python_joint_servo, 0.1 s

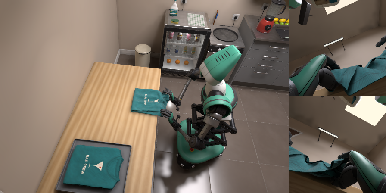R joints 38 40 -84 91 -115 -93 140, 468 -94 10, 95 24 21, -19 -9 98, 48, tips 16 19 125, 21 103 125, 4 61 126, -12 61 122, -28 101 104. L joints 37 39 -83 92 -116 -93 140, 461 92 10, 95 -24 20, 18 -12 -98, 14, tips 15 -30 125, 21 -57 126, 4 -61 125, -13 -60 121, -28 -58 110. Torso joints 152. Base. Camera 537 1141 1364, 5 -66 -75, -99 -13 5
right.servo_j([0.667, 0.691, -1.459, 1.596, -2.006, -1.627, 2.444])
right.gripper.move(0.048)
right.move_thumb(0.016, 0.019, 0.125)
right.move_index(0.021, 0.103, 0.125)
right.move_middle(0.004, 0.061, 0.126)
right.move_ring(-0.012, 0.061, 0.122)
right.move_little(-0.028, 0.101, 0.104)
left.servo_j([0.637, 0.687, -1.441, 1.611, -2.016, -1.626, 2.446])
left.gripper.move(0.014)
left.move_thumb(0.015, -0.030, 0.125)
left.move_index(0.021, -0.057, 0.126)
left.move_middle(0.004, -0.061, 0.125)
left.move_ring(-0.013, -0.060, 0.121)
left.move_little(-0.028, -0.058, 0.110)
torso.move(0.152)
base.move(0.000, 0.000, 0.000)

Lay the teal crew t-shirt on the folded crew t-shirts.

right.servo_j([0.666, 0.700, -1.456, 1.618, -1.990, -1.610, 2.438])
right.gripper.move(0.042)
right.move_thumb(0.015, 0.023, 0.125)
right.move_middle(0.004, 0.055, 0.126)
right.move_ring(-0.012, 0.056, 0.122)
right.move_little(-0.028, 0.103, 0.104)
left.servo_j([0.638, 0.697, -1.439, 1.629, -2.007, -1.611, 2.439])
left.gripper.move(0.000)
left.move_thumb(0.015, -0.035, 0.125)
left.move_index(0.021, -0.050, 0.125)
left.move_middle(0.004, -0.056, 0.125)
left.move_ring(-0.013, -0.056, 0.121)
left.move_little(-0.028, -0.052, 0.110)
